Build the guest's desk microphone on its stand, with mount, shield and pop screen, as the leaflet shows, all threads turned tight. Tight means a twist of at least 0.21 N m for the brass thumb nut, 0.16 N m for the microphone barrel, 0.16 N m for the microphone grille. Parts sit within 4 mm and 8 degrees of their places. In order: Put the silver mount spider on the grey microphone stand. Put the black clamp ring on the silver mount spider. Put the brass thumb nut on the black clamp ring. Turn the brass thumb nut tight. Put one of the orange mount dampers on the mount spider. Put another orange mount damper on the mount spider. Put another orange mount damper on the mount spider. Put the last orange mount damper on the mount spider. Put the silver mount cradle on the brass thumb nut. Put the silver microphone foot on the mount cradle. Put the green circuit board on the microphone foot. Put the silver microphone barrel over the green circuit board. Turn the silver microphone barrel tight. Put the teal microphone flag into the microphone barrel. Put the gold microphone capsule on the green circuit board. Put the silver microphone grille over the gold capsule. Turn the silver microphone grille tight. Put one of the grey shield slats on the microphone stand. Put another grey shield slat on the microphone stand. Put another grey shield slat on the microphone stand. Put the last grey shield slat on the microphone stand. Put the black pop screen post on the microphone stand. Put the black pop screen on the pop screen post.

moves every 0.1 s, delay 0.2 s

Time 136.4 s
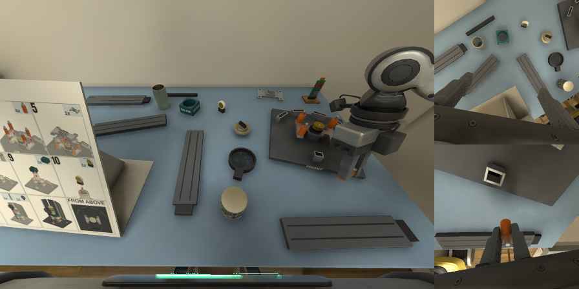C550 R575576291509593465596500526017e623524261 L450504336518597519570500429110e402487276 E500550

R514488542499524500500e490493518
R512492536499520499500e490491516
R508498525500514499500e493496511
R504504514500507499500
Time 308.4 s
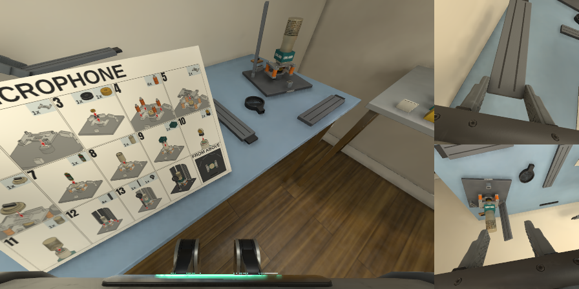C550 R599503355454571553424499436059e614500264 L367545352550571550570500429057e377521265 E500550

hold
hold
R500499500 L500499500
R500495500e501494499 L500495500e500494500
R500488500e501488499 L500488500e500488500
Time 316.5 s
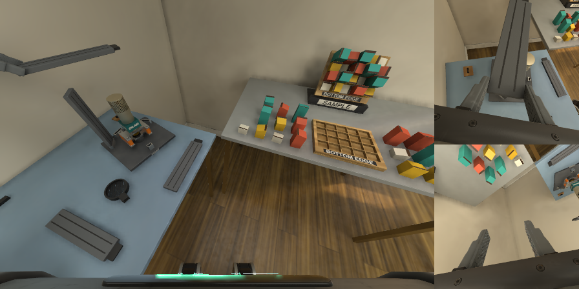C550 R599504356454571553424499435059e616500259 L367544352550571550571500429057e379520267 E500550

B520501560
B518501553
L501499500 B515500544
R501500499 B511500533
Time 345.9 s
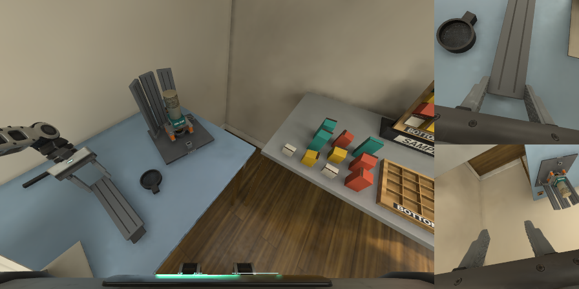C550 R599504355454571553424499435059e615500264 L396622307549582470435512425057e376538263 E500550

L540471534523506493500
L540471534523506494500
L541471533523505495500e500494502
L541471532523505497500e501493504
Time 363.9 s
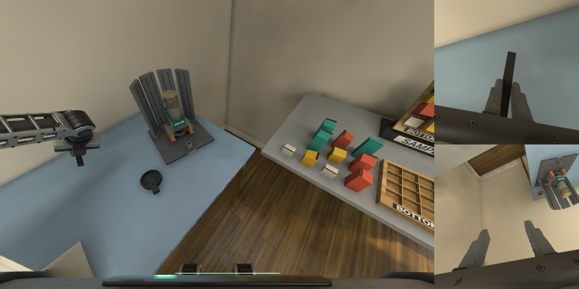C550 R599504355454571553424499436059e615500264 L367613331438578509571551548015e379533269 E500550

L543494497485530503500
L542494497485530504500
L542495496485529505500
L543495496486529505500e507500512
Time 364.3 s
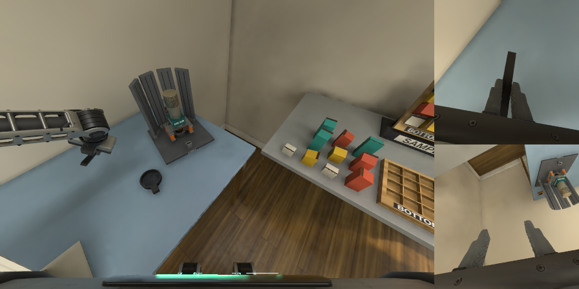C550 R599503355454571553424499435059e615500264 L386609331442579518581559499015e380530271 E500550

L543494496486530506500e509499513
L543494497487530507500e513496517
L543494497487529507500e518494521
L542494498487529508500e520493522
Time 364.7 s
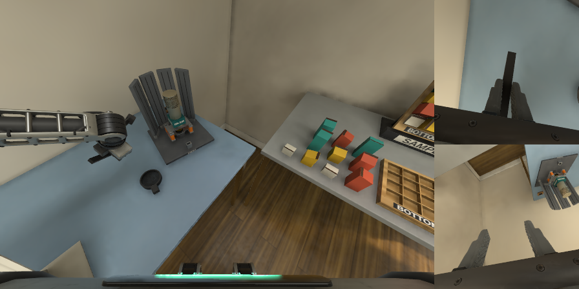C550 R599504355454571553424499435059e615500264 L405607329445579526564560452015e384530276 E500550

L542494500488529509500e524491524
L541496506488529510500e527492525
L540498513488529511500e531494525
L539498520489529512500
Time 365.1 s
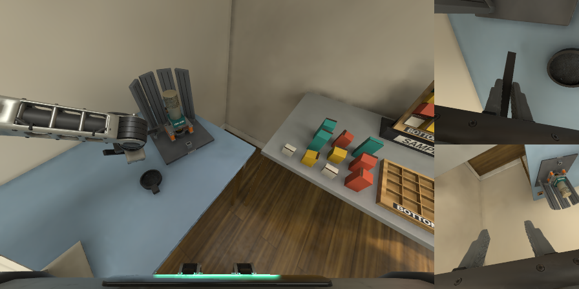C550 R599504355454571553424499435059e615500264 L424605328449579535528553420015e393527286 E500550

L538499523490529512500
L537499525490529513500
L537500526490529514500
L538500525490529514500
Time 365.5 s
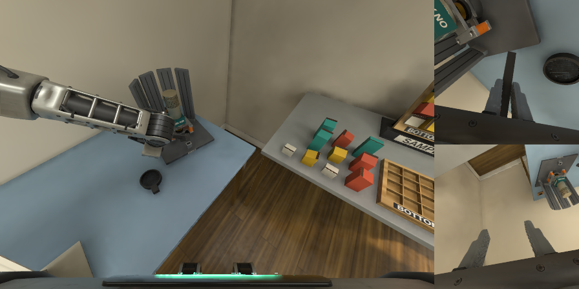C550 R599504355454571553424499435059e615500264 L441604336452577543481539410015e407524297 E500550

L537500524491528515500
L535500523492526515500e538495510
L531501521493523513500e532497507
L522503515495516509500e520503504
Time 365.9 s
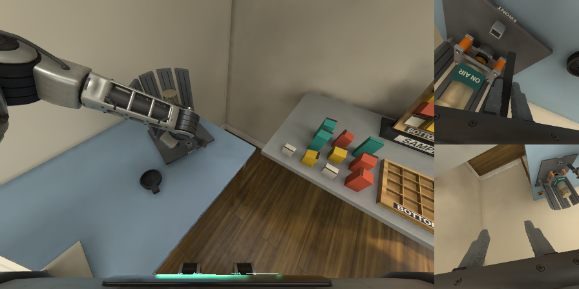C550 R599504355454571553424499436059e615500264 L457604347456574552438517424015e423523303 E500550

L512507508498509506500e509509502
L505507503499504503500e501512501
L502506501e497509500
Le498505500
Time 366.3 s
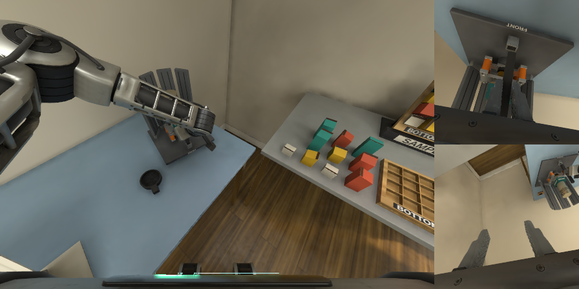C550 R599504355454571553424499436059e615500264 L467605354459571557419500441015e433524306 E500550

hold
hold
hold
L499501500
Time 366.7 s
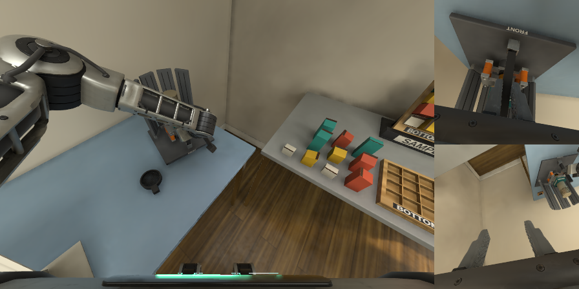C550 R599504355454571553424499435059e615500264 L467607354459571557419499442015e433527306 E500550

L499502500
L499504500
L500505500
L500505500501501500500
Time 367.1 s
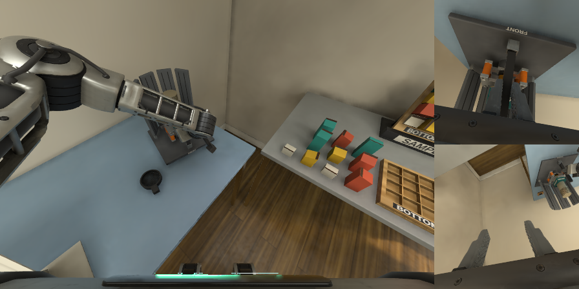C550 R599504355454571553424499435059e615500264 L467608354459571557419499442015e433528306 E500550

L500505500
L500505500
L500505500
L500505500
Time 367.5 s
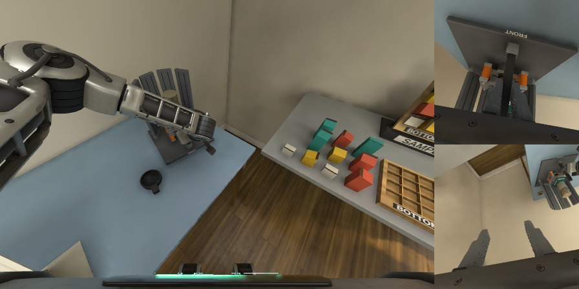C550 R599504355454571553424499435059e615500264 L467610354459571557418500442015e433529306 E500550

L500505500
L500505500
L500505500
L500505500
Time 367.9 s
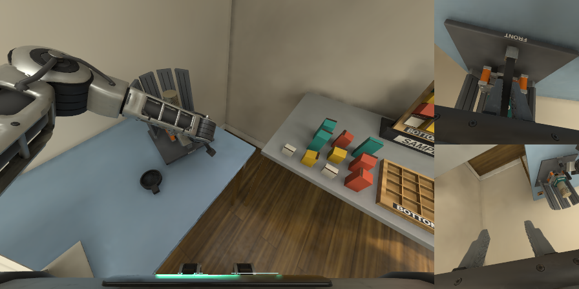C550 R599504355454571553424499435059e615500264 L467612354459571557418500442015e434531306 E500550

L500505500
L500504500
L500504500
L500505500e499508500
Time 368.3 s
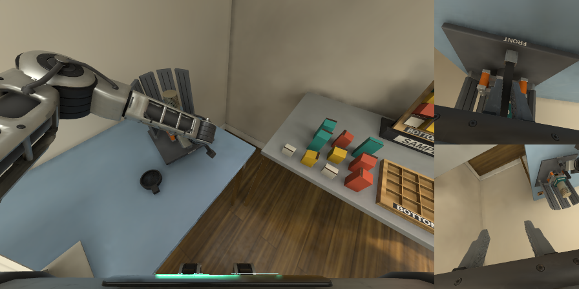C550 R599504355454571553424499435059e615500264 L467614354459571558418500442015e434532306 E500550

Re500500500 L500500500500500500500e500500500
hold
hold
hold
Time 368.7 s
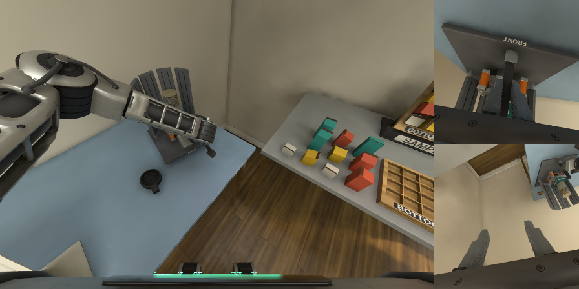C550 R599504355454571553424499435059e615500264 L467614354459570558418500442015e434533306 E500550

hold
hold
L500501500500500500515
hold
hold
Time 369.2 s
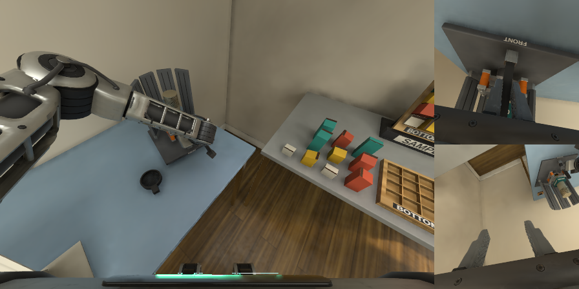C550 R599504355454571553424499435059e615500264 L467614354459570558418500442015e434532306 E500550

hold
L500499500
L501496499
L502492497
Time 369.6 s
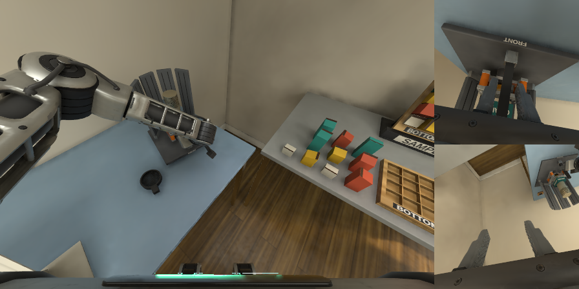C550 R599504355454571553424499435059e615500264 L467615354459570558418500442030e434533306 E500550

L503486494499500499500
L503481491498500499500
L498484486494500496500
L493492481488500492500
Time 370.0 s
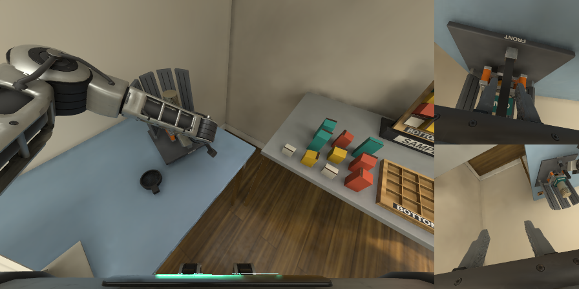C550 R599504355454571553424499435059e615500264 L468610352460571557418500442030e434530306 E500550

L486502477482500488500
L481508474479500486540
L479511473477501484540
L478510474476501484540
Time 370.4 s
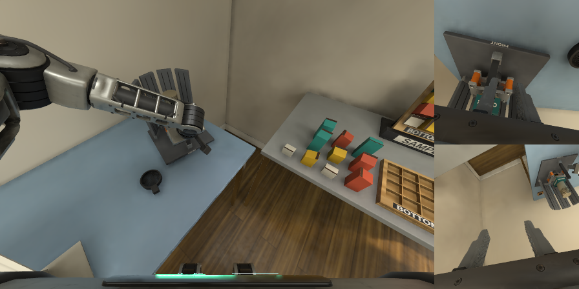C550 R599504355454571553424499435059e615500264 L464608343470586541418499443030e422525303 E500550

L477509475476500484540
L476509477476500484532
L475509478476500484500
L475508478476500484500
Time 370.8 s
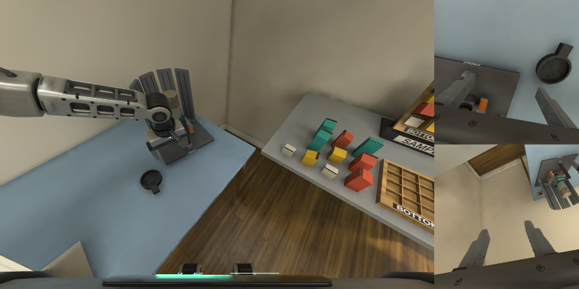C550 R599504355454571553424499435059e615500264 L454612332493599508417499444104e403527295 E500550

L474510480476501484500
L474512482476501483500e491518490
L473514484477501484500e499519497
L473514486478501485500
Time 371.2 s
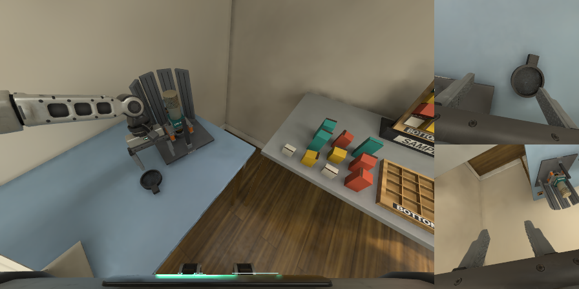C550 R599504355454571553424499435059e615500264 L443616323518594472417499444104e393534287 E500550

L479511490483500488500
L486507494489500492500
L493504496494500496500
hold
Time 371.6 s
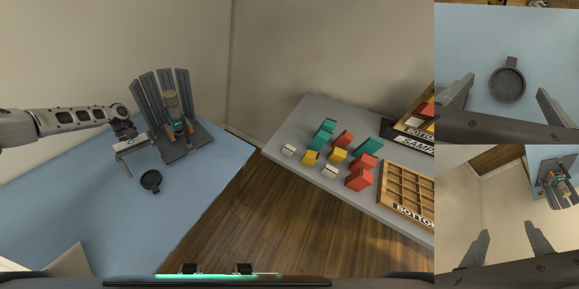C550 R599504355454571553424499435059e615500264 L433621318536577447417500444104e394543286 E500550

hold
L501504499
L503509497500501500500
L505516495500501501500
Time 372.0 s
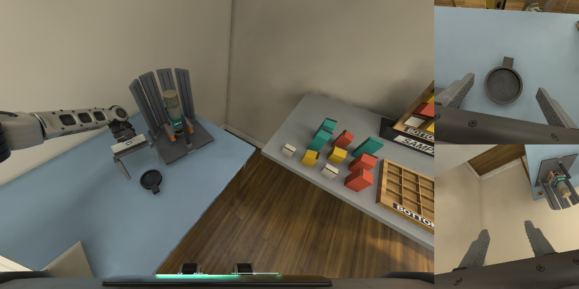C550 R599504355454571553424499435059e615500264 L432622317537574444417500445104e395545287 E500550

L506520494
L506520493
L504517495
L502511497
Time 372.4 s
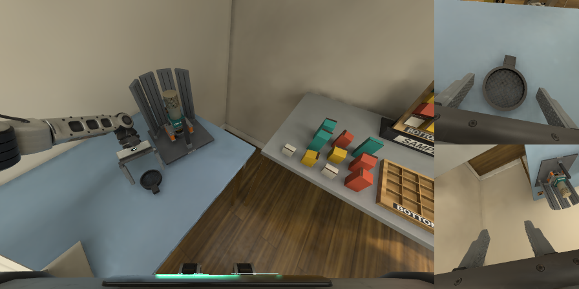C550 R599504355454571553424499435059e615500264 L434629314536574444416499445104e397548287 E500550

L501506498
hold
hold
L500500500500500500467
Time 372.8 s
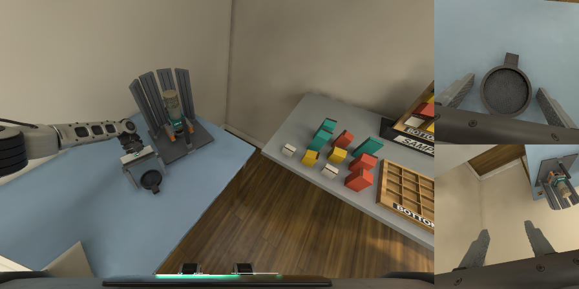C550 R599504355454571553424499435059e615500264 L435633313536575444416500445104e398551287 E500550

hold
hold
hold
hold
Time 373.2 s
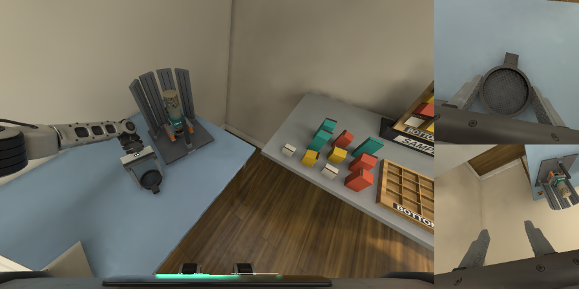C550 R599504355454571553424499435059e615500264 L435634313536575444416500445079e398551287 E500550

hold
L500496500500500500490
L500490501e497491500
L501480502502500502500e492483499
L504471505505500504500e488477497
L507464510510500508500e486470495
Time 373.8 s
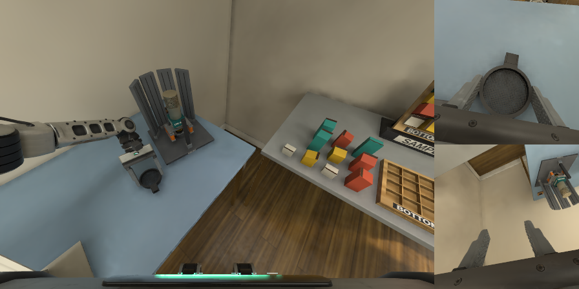C550 R599504355454571553424499435059e615500264 L435631313536575444416499445079e397550287 E500550

L511458516516501512500
L514454520520501516500
L515453521521500517500
L516454523522500517500e505464504
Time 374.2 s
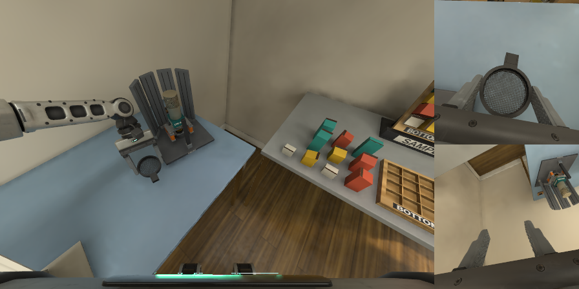C550 R599504355454571553424499435059e615500264 L439614319523589460416497446079e392537285 E500550

L517455524523500517500e512464508
L518457525523500517500
L519458526523500517500
L520459527523500516500
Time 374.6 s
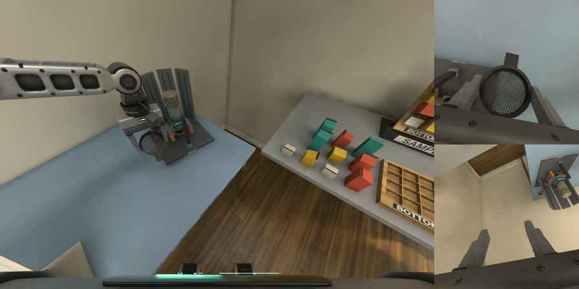C550 R599504355454571553424499435059e615500264 L446594329498600493417494444079e393522286 E500550

L521461528524500516500
L522467529524500516500e538475515
L524475529524500515500e542480515
L524486529524500513500e543489515
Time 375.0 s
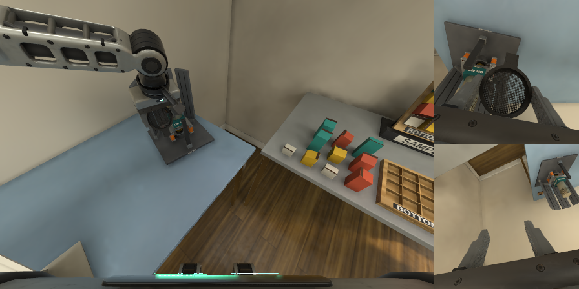C550 R599504355454571553424499435059e615500264 L455576341474592528419494442079e405509292 E500550

L524494527522501511500
L518501520515501508500
L510506511509501505500
L504507505
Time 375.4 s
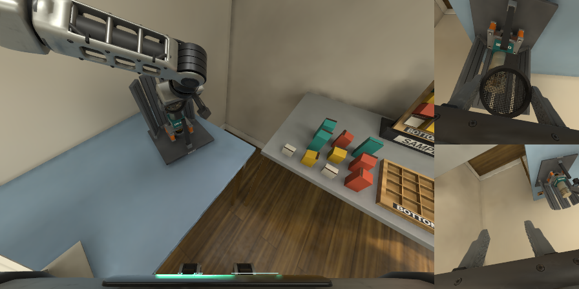C550 R599504355454571553424499436059e615500264 L465571353458572556419498441079e423504299 E500550

L501506501501500500500
hold
hold
hold
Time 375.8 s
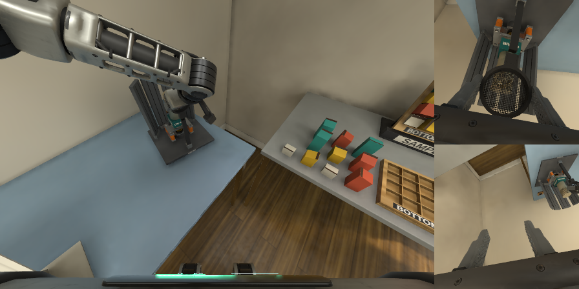C550 R599504355454571553424499435059e615500264 L467574355456567560419500441079e429506301 E500550

L500500501499500500500
L500501503496500500500
L500502504494500500500
L500501505493501500500
L500501504493501500500
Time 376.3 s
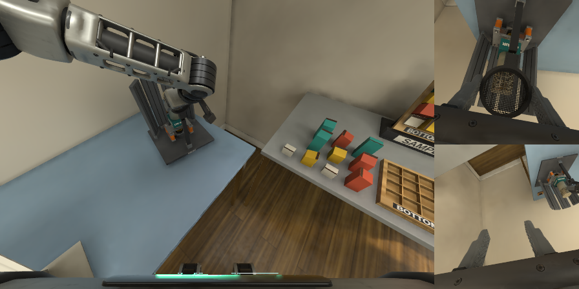C550 R599504355454571553424499435059e615500264 L467574355456569558419498441079e429506301 E500550

L500502504494500500500
L500502504494500499500
L500501504493500499500
L500501504493500500500
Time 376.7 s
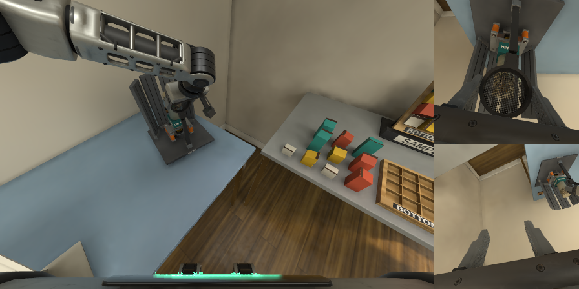C550 R599504355454571553424499435059e615500264 L467574357457574551419492443079e429507301 E500550

L500502504493500500500
L500502504493500500500
L500502504493500499500
L500503502495500500500
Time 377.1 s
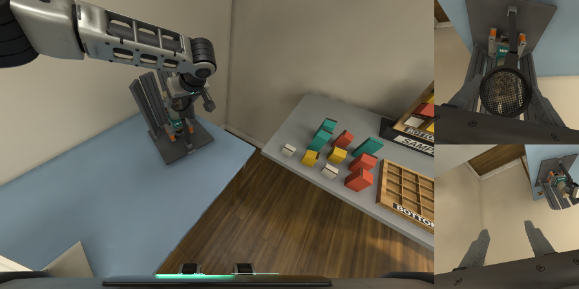C550 R599504355454571553424499435059e615500264 L467575359457580543418487444079e430509302 E500550

L499504501
L500503499
L500501498
L499500497
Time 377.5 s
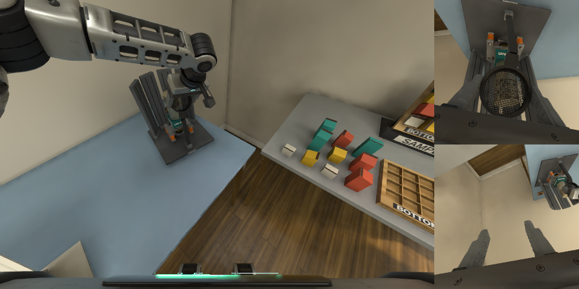C550 R599504355454571553424499435059e615500264 L466577360457583537419482445079e431511303 E500550

L499500496
L499500495503500500500
L500499495506500500500
L500500496507500500500e498494498
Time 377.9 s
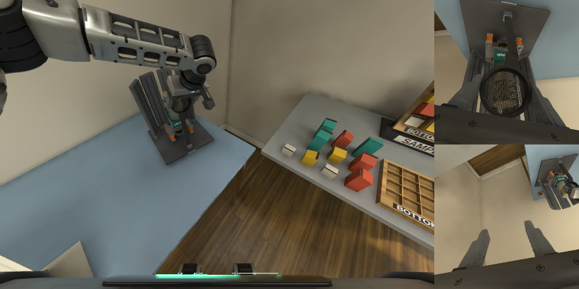C550 R599504355454571553424499435059e615500264 L466577359457583537418483445079e431510303 E500550

L500500497508500500500
L500500496508500500500
L500501496508500501500
L500501496507500501500
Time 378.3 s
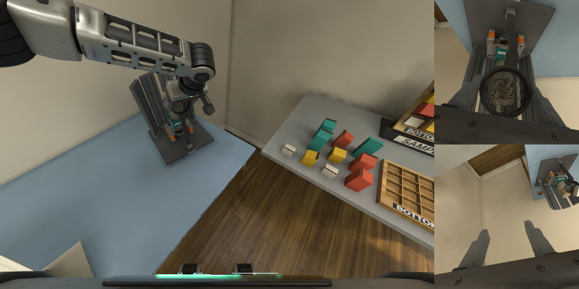C550 R599504355454571553424499435059e615500264 L466576357457578546418489443079e429508302 E500550

L500502496507500500500
L500503496508500500500
L500503496508500501500
L500505498505499501500
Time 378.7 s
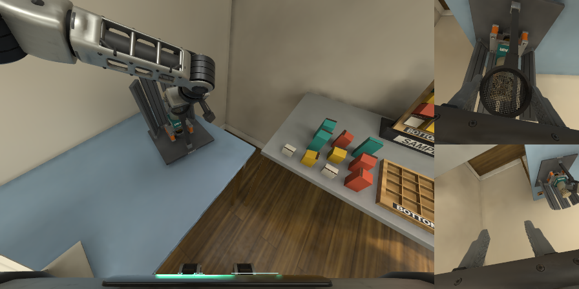C550 R599504355454571553424499435059e615500264 L466576355457572555418495442079e428507301 E500550

L500507501
L500500501500500500500
L499500500
L499501501499500500500
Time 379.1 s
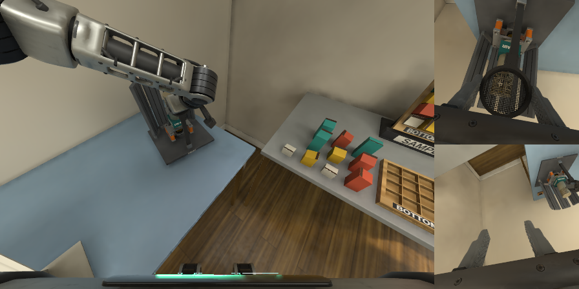C550 R599504355454571553424499435059e615500264 L467576355456566561419500442079e429508302 E500550

hold
hold
hold
L499499501
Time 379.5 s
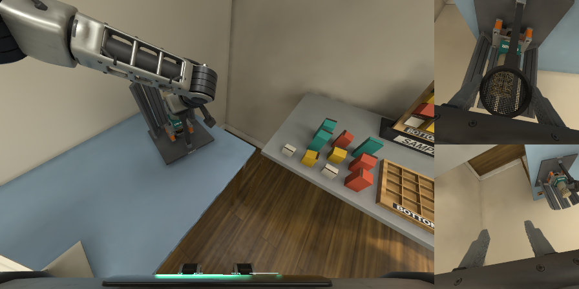C550 R599504355454571553424499435059e615500264 L467576355456566560419499442079e429507302 E500550

L499498501
L499496501499500499500
L499495501
L499495501
L500496500500499500500
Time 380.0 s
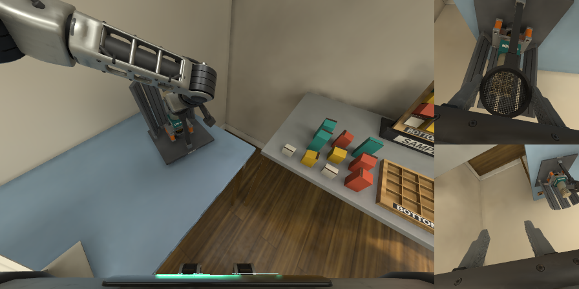C550 R599504355454571553424499435059e615500264 L466575355457567560419499442079e429507301 E500550

hold
hold
hold
L499500500500501498500
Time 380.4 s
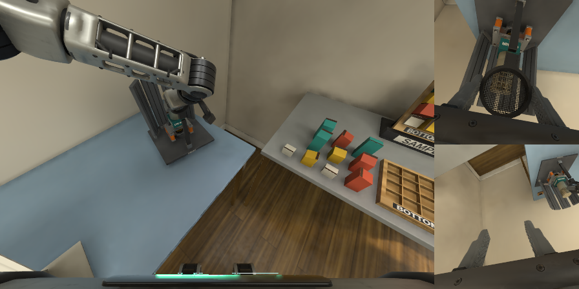C550 R599504355454571553424499435059e615500264 L466574355456568559419499441079e428506301 E500550

L498501499499501494500
L497502499498501492500
L496502500498500492500
L496502501498500493500
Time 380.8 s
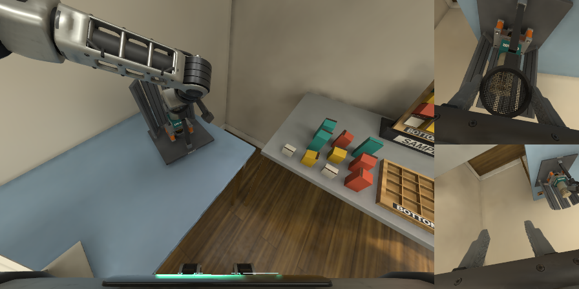C550 R599504355454571553424499435059e615500264 L466574355461571559419503442079e426506300 E500550

L496501501497500493500
L496502501497500493500
L496502501497500493500
L496502502497500494500
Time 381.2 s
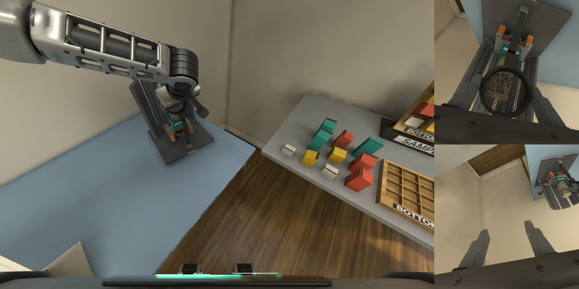C550 R599504355454571553424499435059e615500264 L464575355469577556419510442079e419507299 E500550

L497502502498500494500
L498503501499500496500
L499504500
L501503500
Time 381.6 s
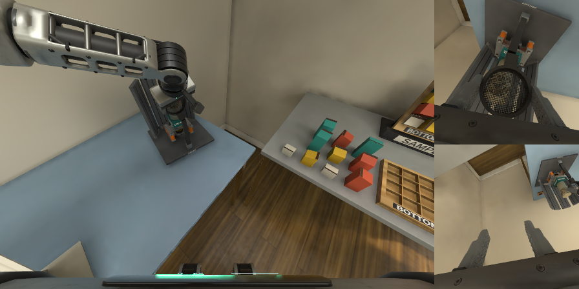C550 R599504355454571553424499435059e615500264 L462576356476581553421515441079e414509297 E500550

L502501500
L503500499
L505500499
L505500499501500502500
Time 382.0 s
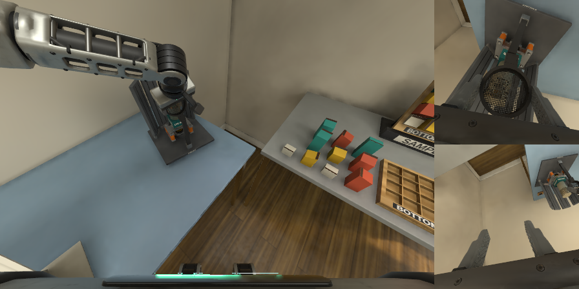C550 R599504355454571553424499435059e615500264 L463577356477581553421516441079e414510297 E500550

L504499499502500506500
L504499498503500508500
L504499498503500507500
L504500499503500507500
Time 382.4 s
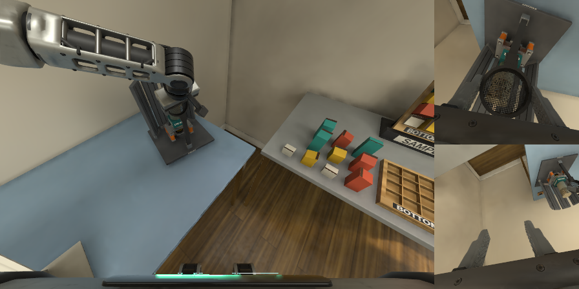C550 R599504355454571553424499435059e615500264 L465577355472579555420512442079e417509298 E500550

L503500499503500508500
L504500498503500508500
L504500498503500507500e516496503
L504501498503500507500
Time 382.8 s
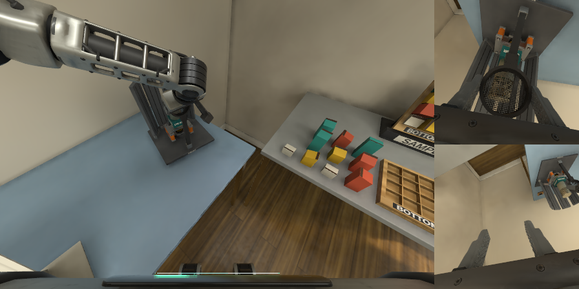C550 R599504355454571553424499435059e615500264 L466577354463572558419506442079e423509300 E500550

L503501499503500507500
L501503499502500505500
L499504500
L498505500
